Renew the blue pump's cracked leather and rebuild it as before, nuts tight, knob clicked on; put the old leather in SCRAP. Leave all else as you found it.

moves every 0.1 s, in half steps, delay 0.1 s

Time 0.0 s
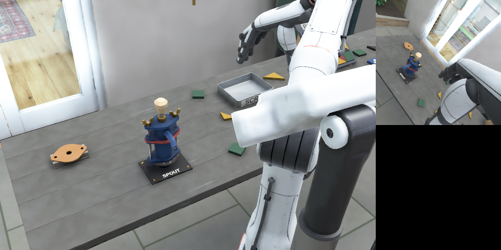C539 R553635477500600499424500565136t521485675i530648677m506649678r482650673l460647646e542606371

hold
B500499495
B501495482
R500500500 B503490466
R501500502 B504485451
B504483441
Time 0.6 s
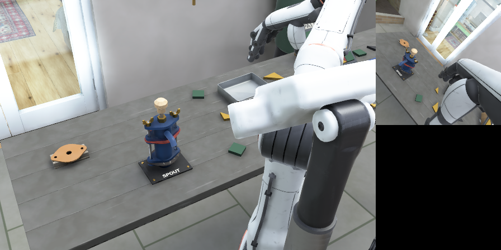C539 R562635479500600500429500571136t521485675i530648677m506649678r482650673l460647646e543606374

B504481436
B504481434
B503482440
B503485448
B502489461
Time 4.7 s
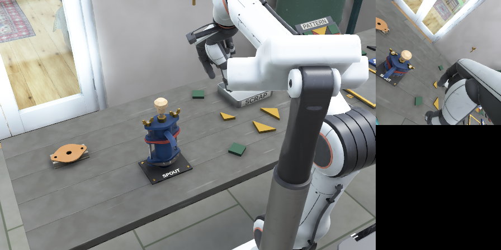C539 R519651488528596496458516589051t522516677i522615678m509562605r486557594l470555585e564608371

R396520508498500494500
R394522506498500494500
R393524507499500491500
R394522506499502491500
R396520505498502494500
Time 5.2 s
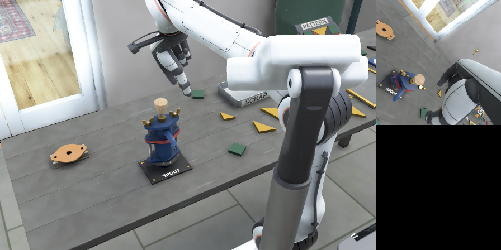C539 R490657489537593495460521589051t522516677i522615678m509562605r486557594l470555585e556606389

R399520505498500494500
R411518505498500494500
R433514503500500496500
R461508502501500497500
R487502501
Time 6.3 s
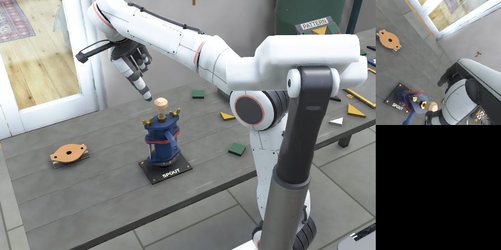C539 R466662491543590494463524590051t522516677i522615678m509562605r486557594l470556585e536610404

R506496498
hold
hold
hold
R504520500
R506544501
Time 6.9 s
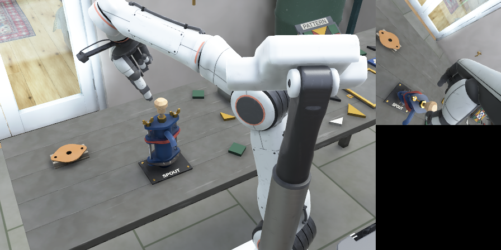C539 R466662491543590494463524590051t522516677i522615678m509562605r486557594l470556585e536610404

R504570502500498500500
R504584502
R504580502
R504566502
R503550501
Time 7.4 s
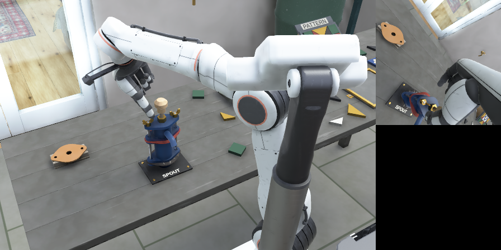C539 R467680491544590494462525589051t522516677i522615678m509562605r486557594l470556585e537609404

R501538502
R500520500
hold
hold
hold
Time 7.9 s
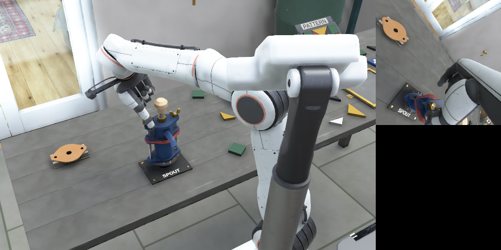C539 R467689492543590494462524589051t522516677i522615678m509562605r486557594l470556585e537610404

R513498509
R520498520
R518498524
R509498521
R499498520
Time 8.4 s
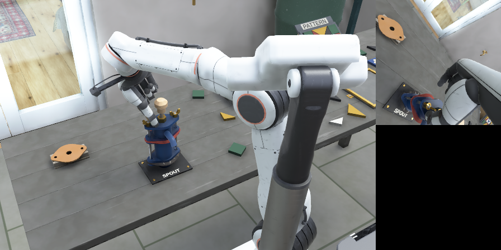C539 R469688495543590494462524589051t522516677i522615678m509562605r486557594l470556585e537610405

R492498522501498502500
R489496524t499505500
R488496522t499511500
R486496519500500500500t499516500
R483494518t500523500
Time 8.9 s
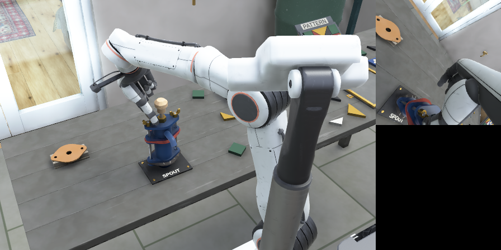C539 R467689500542590494461524589067t521500676i522615678m509562605r486557594l470556585e534611408

Rt501527500
Rt502531499
Rt503526499
Rt503511499
Rt503505500
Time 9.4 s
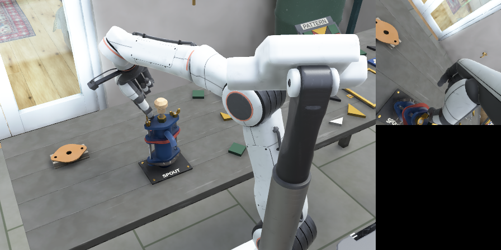C539 R465688502542590494461524589041t519527675i522615678m509562605r486557594l470556585e532612410

R500500500t503500500
R490498499t500489501
R479496497t499487501
R474498486t499489501
R477498475t500491501
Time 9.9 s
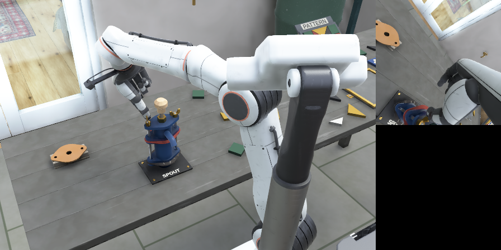C539 R462688502543590494461524589043t521524676i522615678m509562605r486557594l470556585e530613411

R485498465t500492500
R495498458t501490500
R510496463t500499500
R522496472
R532498484t500502500
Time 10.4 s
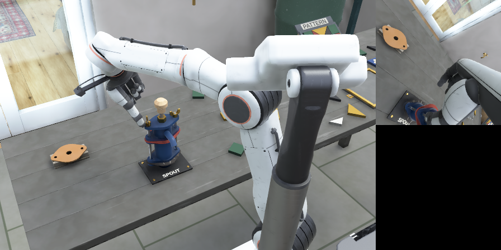C539 R459688494543590495461524589053t521514676i522615678m509562605r486557594l470556585e531612407

R537498495
R538498511t500501500
R534498523
R526498533499500498500t497500500
R514498541t496502500
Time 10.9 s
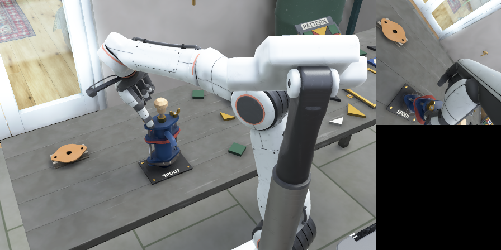C539 R468688495542590494462524589053t524515677i522615678m509562605r486557594l470556585e536610405

R496500538t496503500
R484498531t497505500
R473498517t498506500
R470498505t499507500
R479498497t502506500
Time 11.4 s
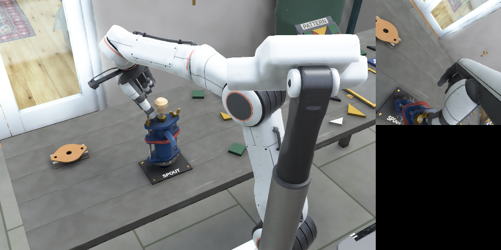C539 R465688502543590493462525589053t518515677i522615678m509562605r486557594l470556585e532612410

hold
Rt504502500
Rt504500500
R501500497t505499500
R488500489t505498500
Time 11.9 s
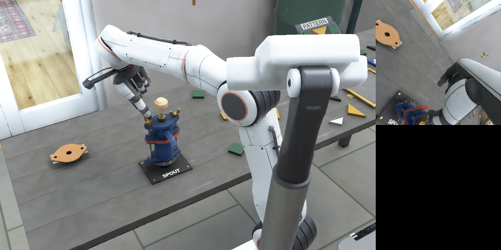C539 R463688502543590494461525589047t519521676i522615678m509562605r486557594l470556585e530613411

R477500479t505497500
R479498468t504497500
R490496462t503496500
R506496461
R521498465501500502500t501495500
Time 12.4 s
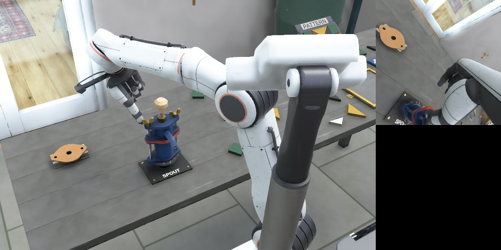C539 R458688496543590494461525589047t523520676i522615678m509562605r486557594l470556585e529613409

R532498479t500494501
R538498492t498496500
R539500508t497496500
R536498522t496497500
R528498532
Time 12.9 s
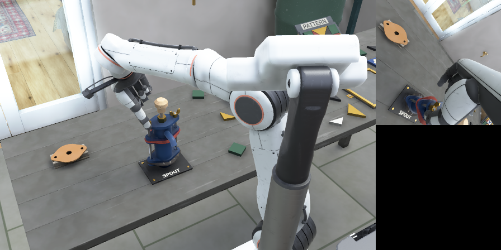C539 R465688492542590494461524589051t525516677i522615678m509562605r486557594l470556585e536610404

R516498540t495500500
R499498539t495503500
R487498535t496505500
R475498521t498507500
R467498507t500508500
